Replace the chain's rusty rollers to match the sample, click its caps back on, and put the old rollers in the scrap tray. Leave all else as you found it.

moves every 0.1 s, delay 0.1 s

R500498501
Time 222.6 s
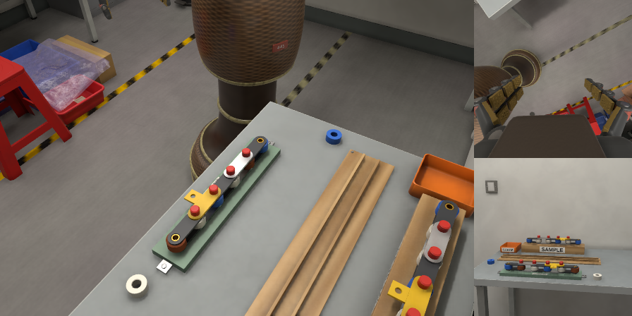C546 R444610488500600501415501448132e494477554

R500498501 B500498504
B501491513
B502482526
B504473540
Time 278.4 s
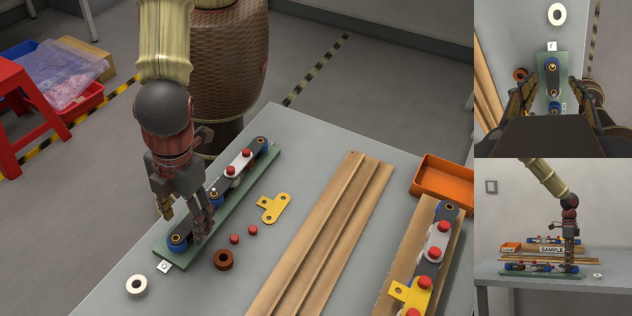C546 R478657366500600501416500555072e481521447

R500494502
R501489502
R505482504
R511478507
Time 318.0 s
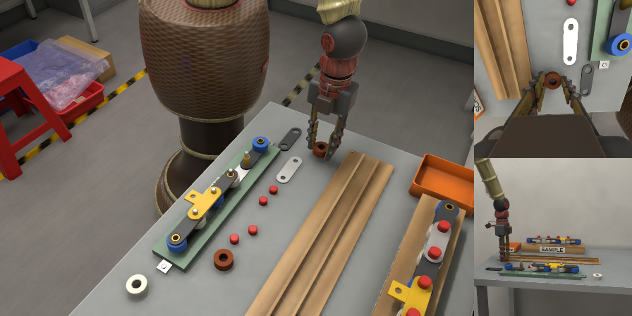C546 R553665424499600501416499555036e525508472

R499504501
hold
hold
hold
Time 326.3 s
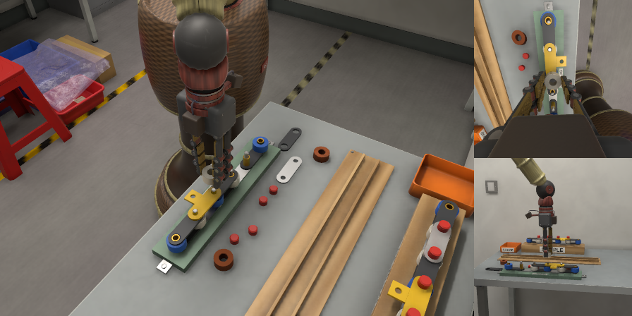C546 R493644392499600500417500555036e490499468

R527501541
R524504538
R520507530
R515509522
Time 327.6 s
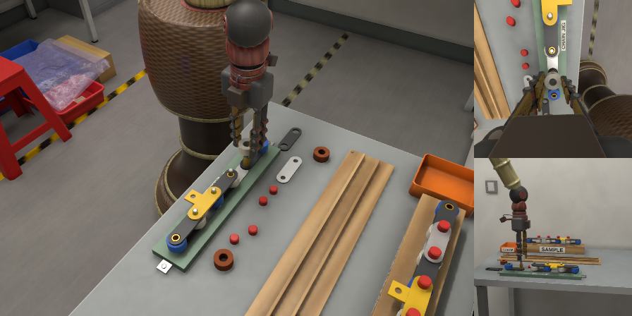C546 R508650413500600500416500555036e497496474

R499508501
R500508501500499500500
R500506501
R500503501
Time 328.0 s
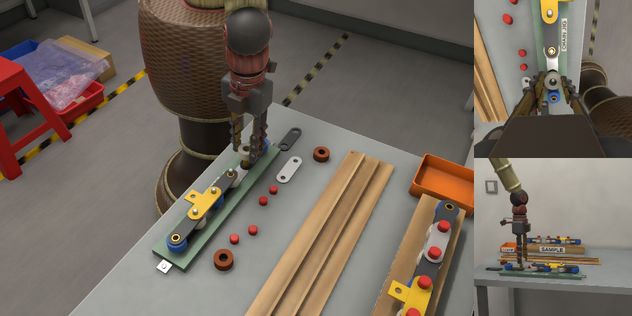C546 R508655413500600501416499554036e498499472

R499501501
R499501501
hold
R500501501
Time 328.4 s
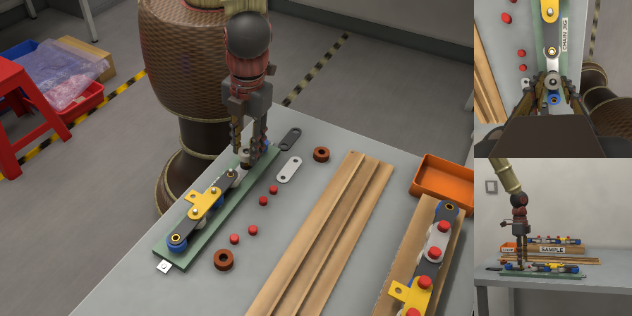C546 R508656413500600501416499554036e498499471

R500503501
R499505502
R499507501
R499508501
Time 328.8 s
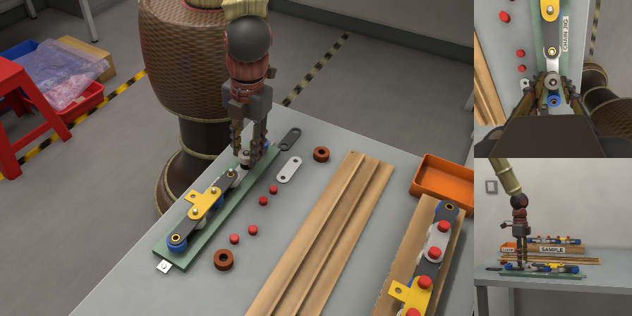C546 R508658413500600501416499554036e498501469

R500507501
R500505502
R500502502
hold
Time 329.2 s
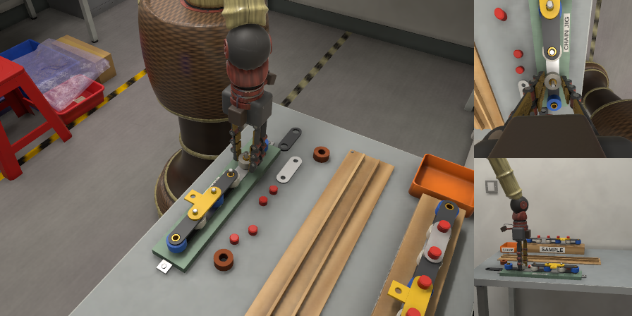C546 R508661413500600501416499554036e498503468

R499499501
hold
R499499501500500500512
hold
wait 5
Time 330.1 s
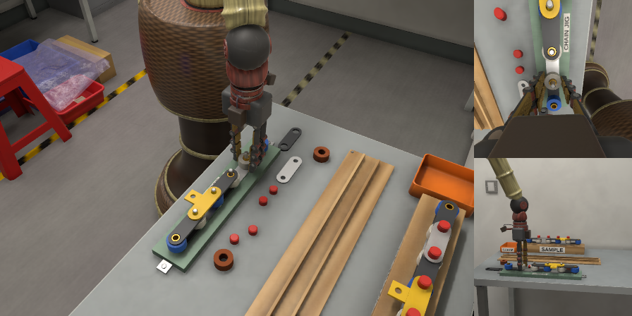C546 R508661413500600501416499554038e498503468

hold
hold
hold
R500497501
R500493501
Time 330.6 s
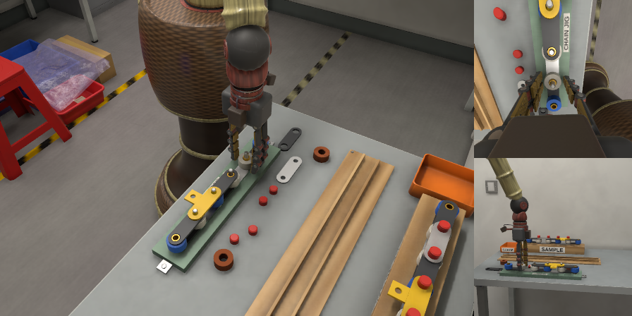C546 R508661413500600501416499554048e498503468

R500486501
R499477501
R501472503
R511475512
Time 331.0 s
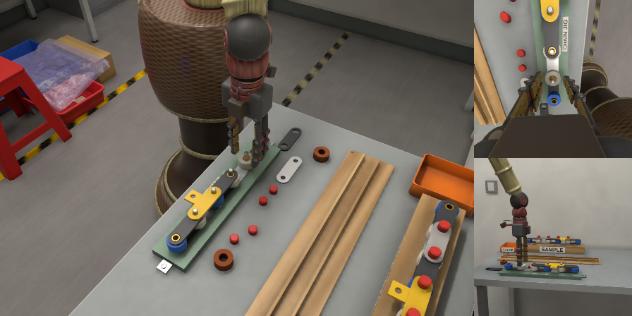C546 R508653413500600500416500554048e498498473

R523483523
R531493531
R535501534
R535509535
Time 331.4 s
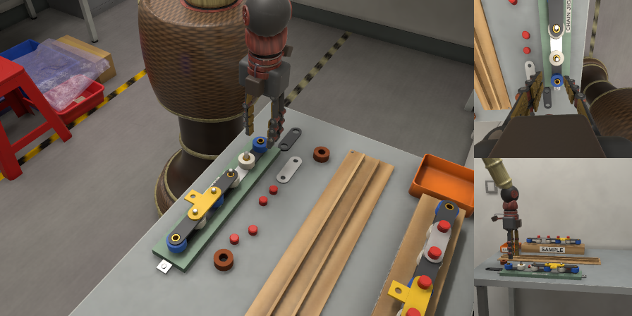C546 R521650425499600500416499554048e504493480

R533514534
R529518530
R524522525
R517523518
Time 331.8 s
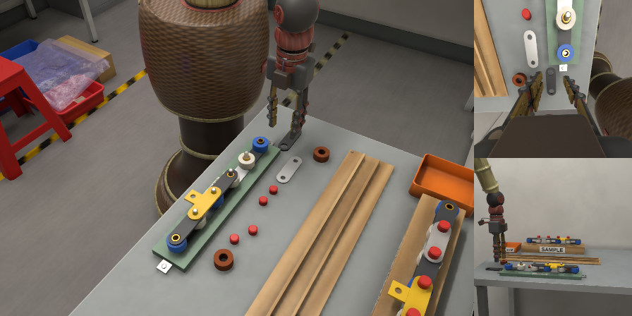C546 R533658437499600500416499554048e512496482

R510521511
R504515506
R501509503
hold
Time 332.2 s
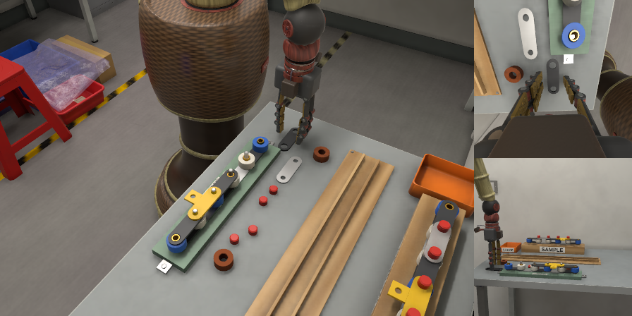C546 R536665440499600501416499554048e516501479

hold
R500498501
hold
hold
R500501501500501500496
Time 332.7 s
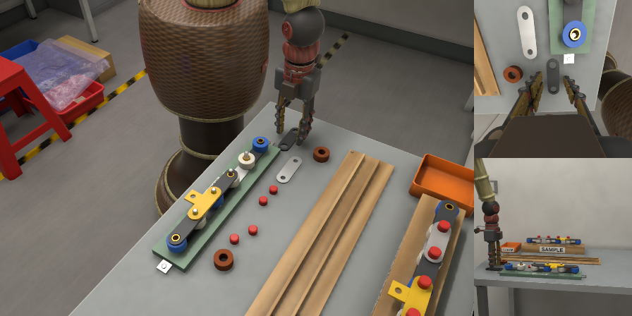C546 R536666440499600501416499554048e516501479

R500504501
R499505501
R499504501
hold
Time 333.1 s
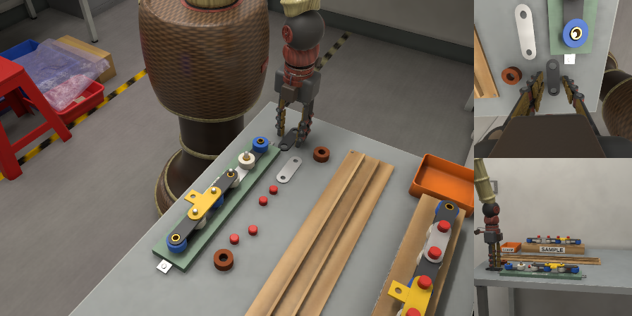C546 R536668440499600501416499555044e517503477

hold
R500498501
hold
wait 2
R499499501500500499474
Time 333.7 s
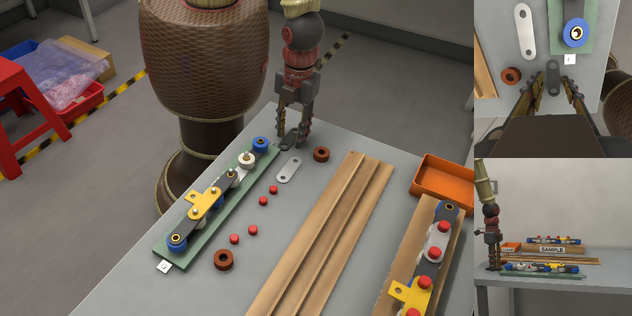C546 R537668440499600501416499555044e517503477

hold
hold
R500498501
hold
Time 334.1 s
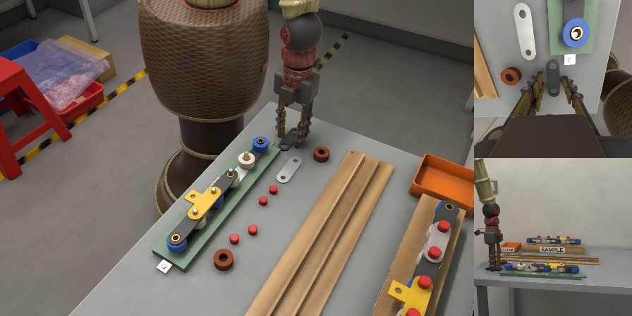C546 R536668440500600501416500555034e517503477

hold
hold
hold
hold
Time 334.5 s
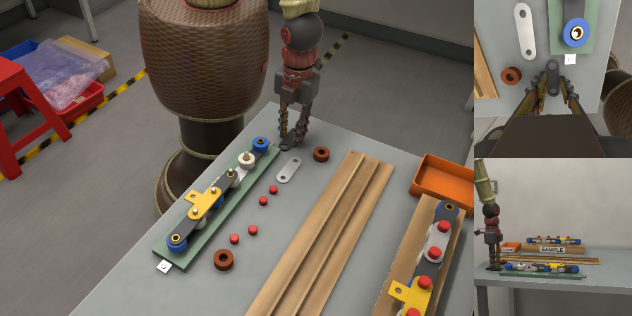C546 R537668440500600501416500555029e517503477

hold
R499497501
R499495501
R499489500
R498481500
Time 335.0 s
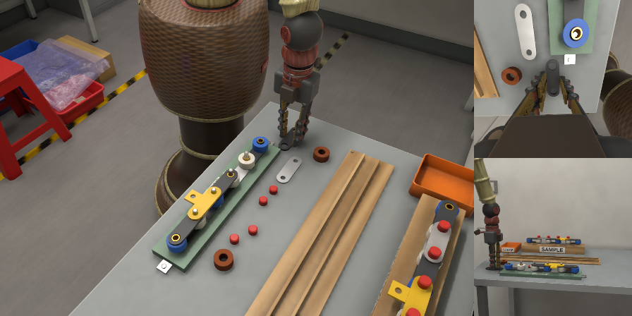C546 R536667440500600501416500555029e516502478

R492473495
R485467489
R477466481
R470470476500500501500
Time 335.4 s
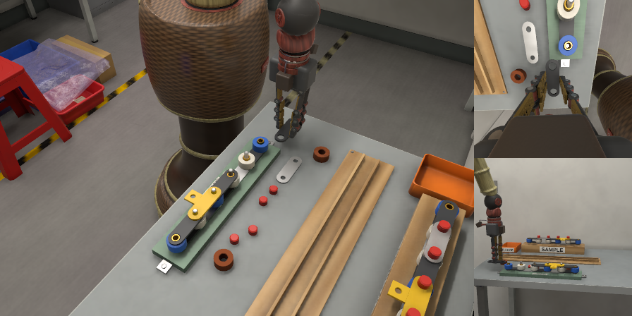C546 R531654435501600501416500555029e509494483

R467477473
R467484473
R470492476
R476499481
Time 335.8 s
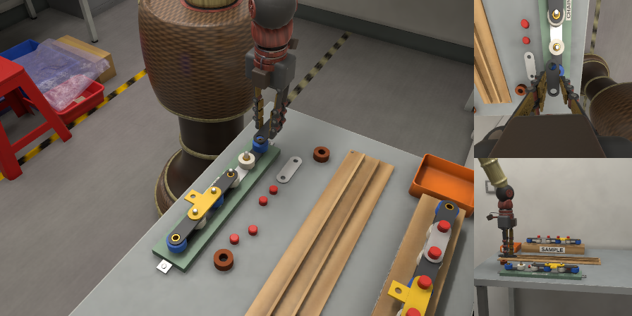C546 R517648424501600501416500555029e501492481

R484505488
R491506494
R497505499
R499501501
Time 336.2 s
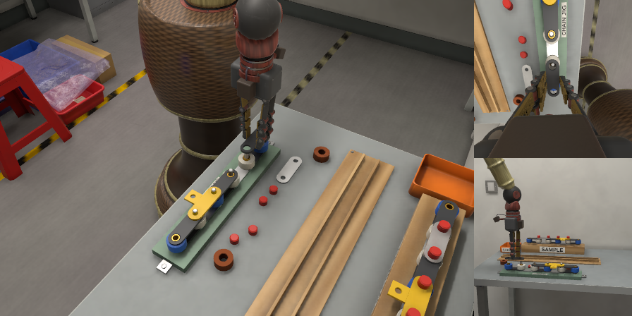C546 R513651420500600501416499555029e500495478

hold
hold
hold
R500498501500499500500
hold
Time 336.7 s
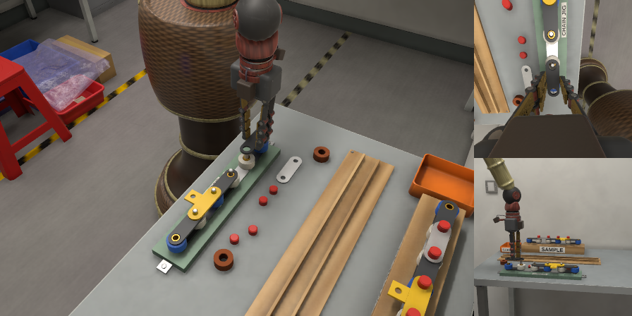C546 R513651420500600501416500555029e500495478

hold
R499498501
R499500501
R499503501
R499507501
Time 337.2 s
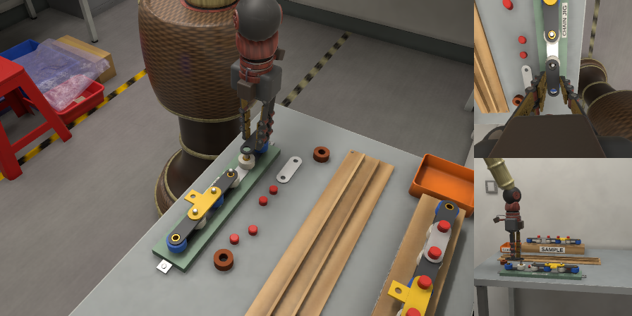C546 R513651420500600501416499554029e500495477

R500509501
R500508501
R500505501
R499502501
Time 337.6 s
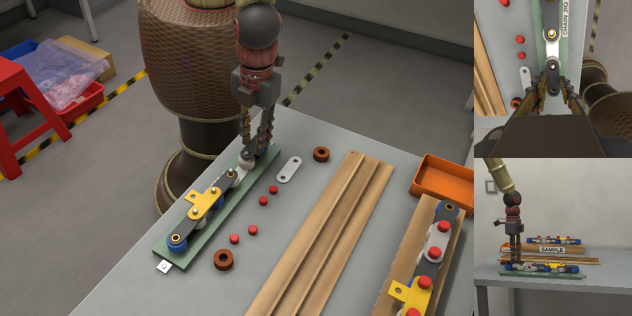C546 R513655420500600501416499554029e500498474

R499501502
R499501502
R500501501
R500500501
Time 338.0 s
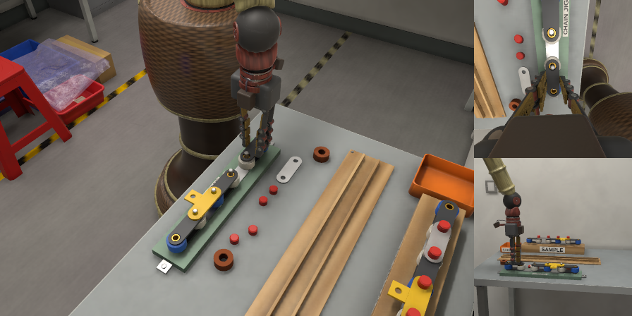C546 R513657420500600501416499554029e500498474

hold
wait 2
R499499501500500500515
hold
hold
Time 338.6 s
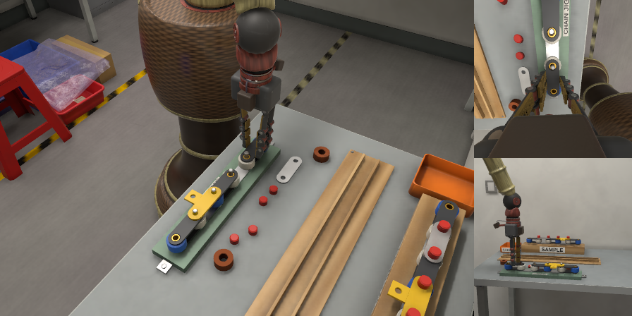C546 R513657420500600501416499554029e500499474

hold
hold
hold
hold
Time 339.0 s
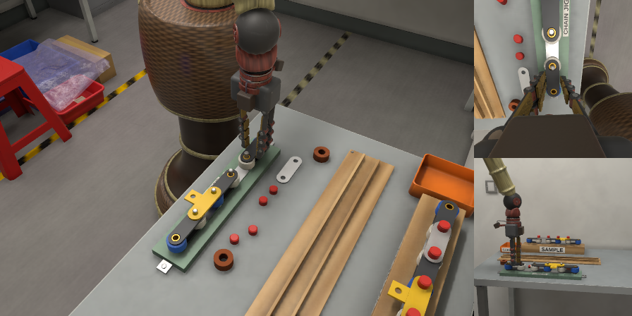C546 R513657420500600501416499554040e500499473

hold
R500496501
R500493501
R502488500
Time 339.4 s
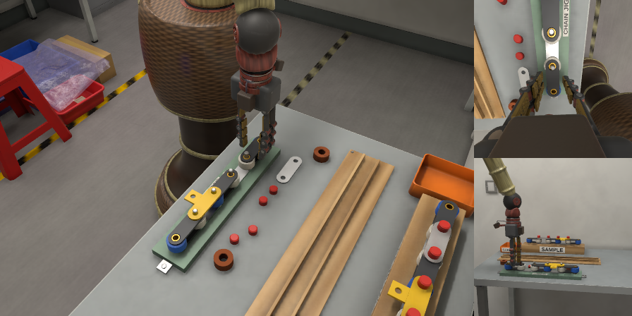C546 R513657420500600501416499554044e500498474

R507482499
R518484496
R532494491
R539508490
